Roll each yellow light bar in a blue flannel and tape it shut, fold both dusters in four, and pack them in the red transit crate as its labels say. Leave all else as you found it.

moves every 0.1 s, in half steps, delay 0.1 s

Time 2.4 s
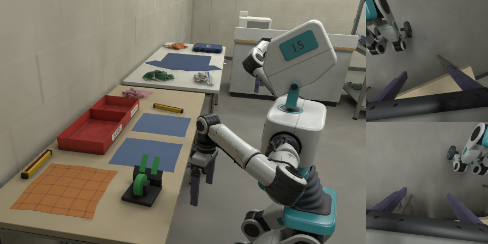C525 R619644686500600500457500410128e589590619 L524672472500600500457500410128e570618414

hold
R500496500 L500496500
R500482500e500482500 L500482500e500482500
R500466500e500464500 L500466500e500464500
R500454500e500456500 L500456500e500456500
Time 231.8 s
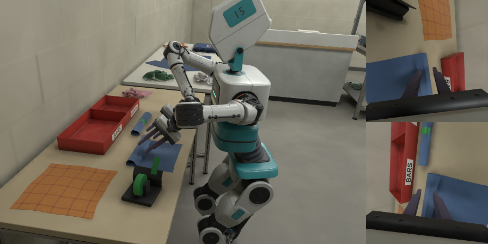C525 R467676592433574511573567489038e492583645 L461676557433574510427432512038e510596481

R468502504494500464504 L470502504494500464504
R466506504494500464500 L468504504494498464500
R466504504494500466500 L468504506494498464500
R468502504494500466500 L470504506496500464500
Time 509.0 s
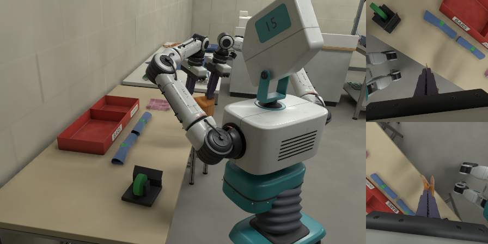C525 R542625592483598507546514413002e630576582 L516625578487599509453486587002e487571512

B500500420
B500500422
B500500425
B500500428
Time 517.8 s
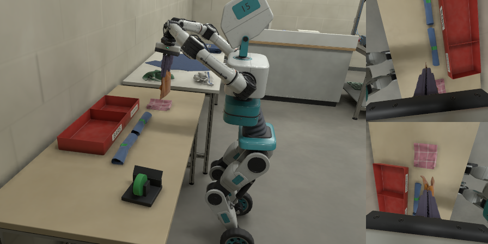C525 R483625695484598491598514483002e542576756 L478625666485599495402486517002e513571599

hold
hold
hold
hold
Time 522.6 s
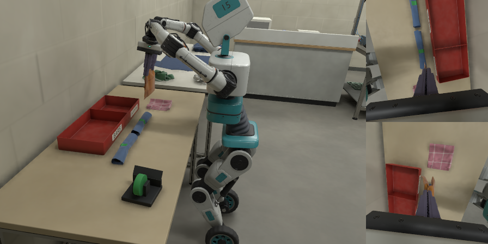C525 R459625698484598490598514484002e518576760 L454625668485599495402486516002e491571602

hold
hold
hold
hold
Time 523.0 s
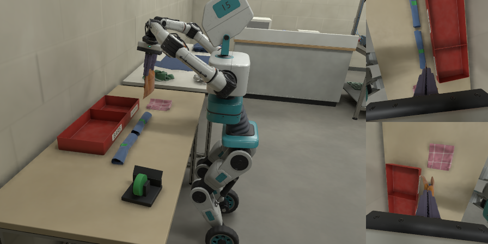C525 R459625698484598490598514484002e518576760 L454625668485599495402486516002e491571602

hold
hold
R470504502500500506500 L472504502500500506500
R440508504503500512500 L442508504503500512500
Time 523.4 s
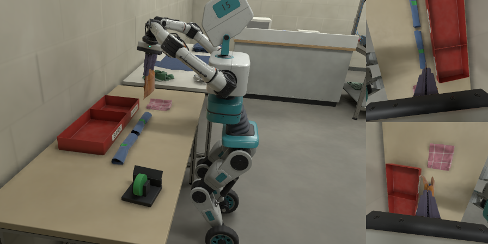C525 R459625698484598491598515484002e517576759 L453625668485599495402485516002e490571603

R430510504503498514500 L430510504503498512500
R430508504501498514500 L430508502503498514500
R432508504501500514500e487506479 L434506502503500516500e495504510
R432508504503500514500 L434508504503500516500
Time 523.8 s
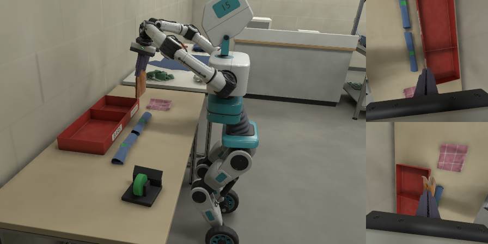C525 R443627699475596491596524485002e513578754 L438627669475597497404476515002e489574605

R434508502503500516500 L434510504503500514500
R436512502503500516500 L436512504501500514500
R438512504503500514500 L438512504501500514500
R442514504501500514500 L442514504503500514500
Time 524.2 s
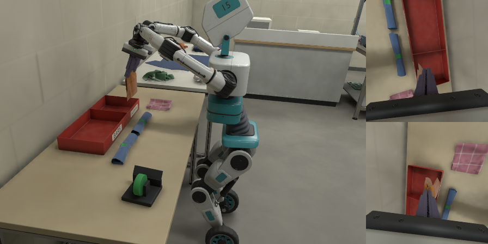C525 R430629699466594493593533485002e510581751 L426629670467594498407468515002e487577608

R444516503501500514500e489512487 L444516503503498514500
R444518503503498514500e489510485 L444518503503500514500e495512510
R446518503503500514500 L446518503503500514500
R446520503501500514500 L448520503503500514500
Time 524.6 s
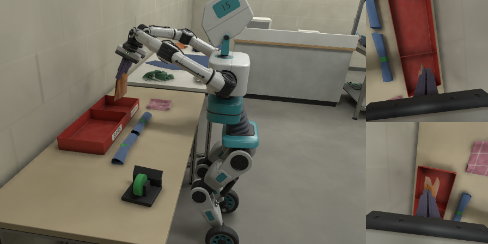C525 R416634700456590495589543486002e507585746 L412633671457590500411457514002e485581611

R446520503501500514500 L448520503503500514500
R448520505503500514500 L446518503501500514500
R452520503503500512500 L450520503501500512500
R454522503501500510500 L456522503503500510500
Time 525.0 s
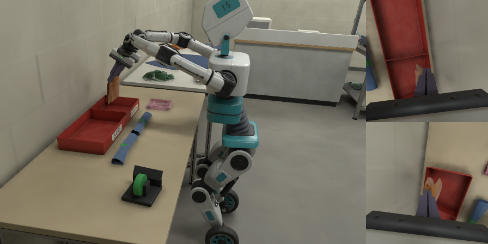C525 R405638701448585496585551487002e503590742 L400638672449586501415449514002e483587614

R462526502501500510500 L462526502503500510500
R470528504502500508500 L470530502500500508500
R480532501 L480532503
R486534501500500502500 L486534503500500502500e496514508
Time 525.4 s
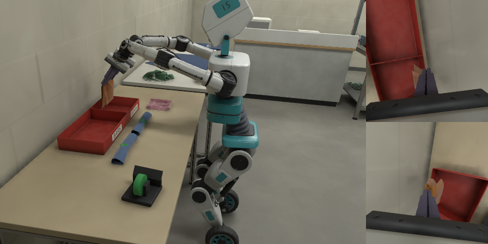C525 R397644702443582497582556487002e501595739 L392644672444583502418444513002e481592616

R488536503 L488536503502500502500e496512504
R488536503500500502500 L488536503
R488538503500500502500e496514496 L488538501500500502500
R490534503 L488534501
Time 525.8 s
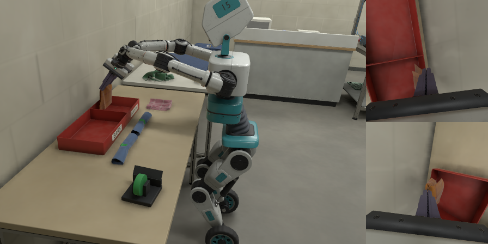C525 R394652702442582497581557487002e500599738 L390652673443582502419443513002e481595618

R494520500500500502500 L494520502500500502500
L498506502
hold
hold
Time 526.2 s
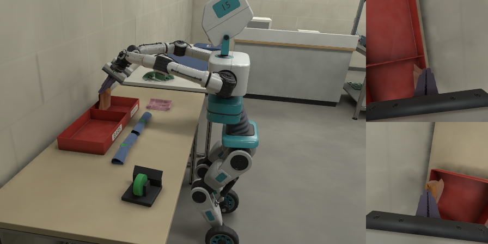C525 R393656702442581497581558487002e500600738 L388656673442582502419443513002e480597618

R500500500
hold
hold
hold
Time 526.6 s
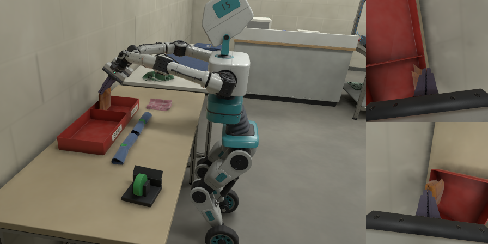C525 R393656702442581497581558487002e500600738 L388656673442582502419443513002e480597618

hold
hold
hold
hold
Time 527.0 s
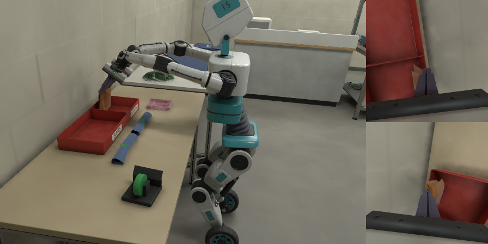C525 R393656702442581497581558487002e500600738 L388656673442582502419443513002e480597618

hold
hold
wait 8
R508510498500500496500 L508510498500500496500
R518518497500500494500 L518518497500500494500
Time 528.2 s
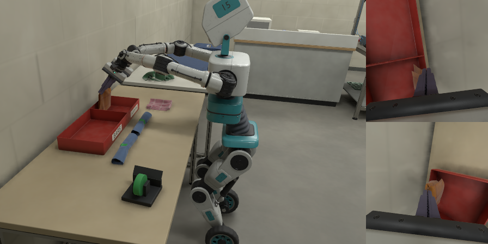C525 R394657702443582497581557487002e500600738 L389657673443582502418444513002e480597618

R520522497500500492500 L520522497500500492500
R520522499497500490500 L520522495498500492500
R522526497497500490500 L522524497497500490500
R526528496499500490500 L524526497497500490500
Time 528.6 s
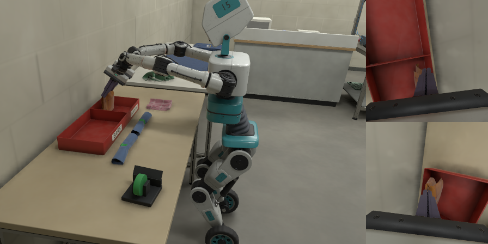C525 R398662701448585496585551487002e500602740 L394662672449586501415449514002e480598617

R526526496499500490500 L526526496499500490500
R526526496497500488500 L528528494499500488500
R528528496497500488500 L528528494497498488500
R528528496499500488500 L528528496497498488500
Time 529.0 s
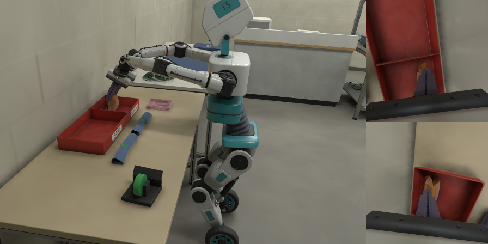C525 R404668701455589494589544486002e500603741 L400668671456590500411456514002e479600615

R528528496499500488500 L528528496499500488500
R526526494497500488500 L526526496499500488500
R526526494497500488500 L526526496497500488500
R526526496499500488500e500502500 L526526496497500488500e502506502
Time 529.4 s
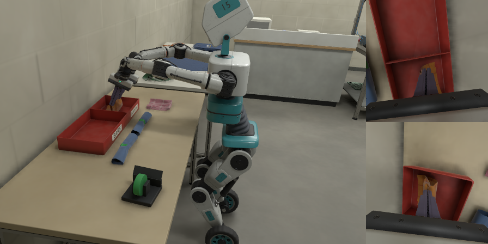C525 R410674700464593493592535485002e500606742 L406674670464593498408465514002e479602615

R524526497499500488500 L524526497499500488500e500504502
R524524497497500488500 L522524497499500488500
R524526497497500488500 L524526495497500488500
R524526497499500490500 L524526497497500490500
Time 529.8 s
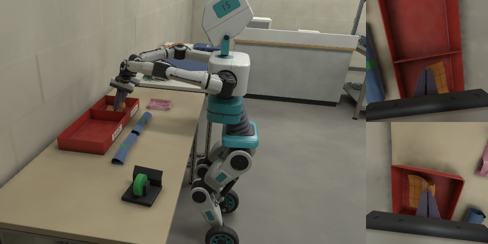C525 R415679699471595492595528485002e499607742 L410679669472596498405472515002e479603615

R524524497499500490500 L524524497497500490500
R524524497499500488500 L524524495499500488500
R524526497497500488500 L524524497499500488500
R524526495497500490500 L524526497497500490500
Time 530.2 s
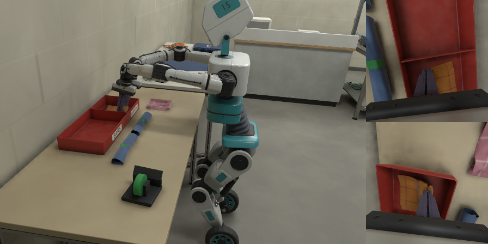C525 R420685698479597491597520485002e499609742 L416685669479598496403480515002e478606615

R524524497497500490500 L524524497497500490500
R522522499499500488500 L522522497499500490500
R512514499 L514514497500500492500
hold
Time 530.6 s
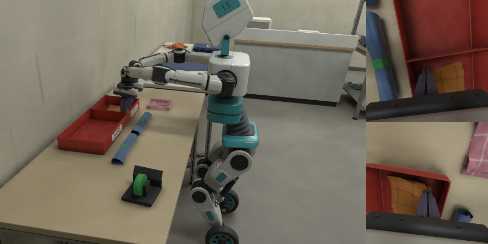C525 R425690697486599490598512484002e499612741 L420690668486599495402487516002e478609615

hold
hold
R502502500500500500510 L500500500500500500510
R502502500500500500511 L500500500500500500511
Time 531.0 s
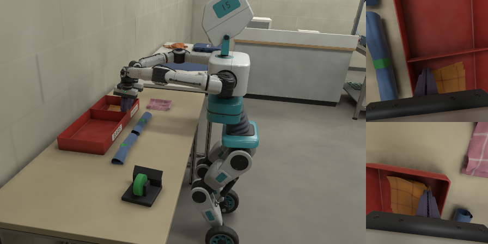C525 R425690697486599490598512484002e499613741 L421690668487599495402488516002e478609616

R502500500 L502500498
R502500500500500500518 L502502498500500500518
R502500500 L502502500
R502498500 L502498500
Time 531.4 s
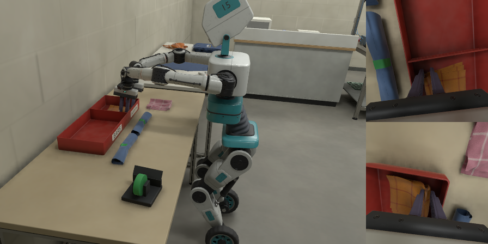C525 R426690697486599490598512484020e499613742 L421690668487599495402488516020e478609615

R504486500500500498500 L504486500
R504472500498500496500 L504472500500500498500
R504466500498500496500 L504466500500500496500
R504466500500500496500 L504464502500500496500
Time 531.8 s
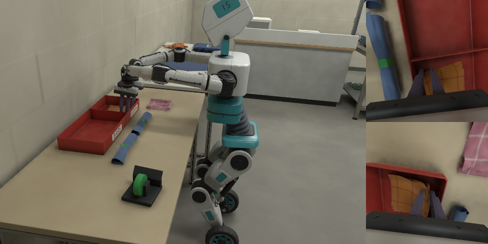C525 R427685697488599489598510484020e499610742 L422685667488599495402489516020e478607614

R506460500e502474498 L506460502500500496500e502476506
R508454502500500498500e502470500 L508454502498500496500e504472508
R508450504500500496500e504472504 L510450503e506476506
R512450507 L512450507500500498500e504476502
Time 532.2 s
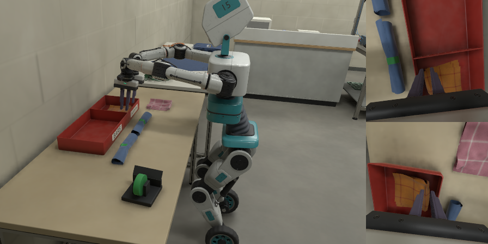C525 R428677697490599489598509484020e500606742 L423676668491599494402492516020e479603615

R521458515 L521458511502500498500e502476500
R529470518502500500500 L527470516e504480496
R519484513 L519484511500500498500e502490502
R506496506 Le502496502
